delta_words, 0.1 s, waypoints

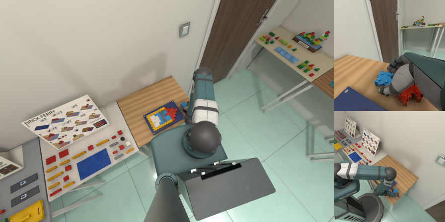R 162 971 509, -44 67 59, 80 0 60, 56, tips 15 11 125, 21 83 126, 4 82 125. Base. Camera 994, 0 91 42, 100 0 0

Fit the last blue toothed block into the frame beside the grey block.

R up 24 tipnear 1 open 1t500499500i501501500m500501500 B500500500
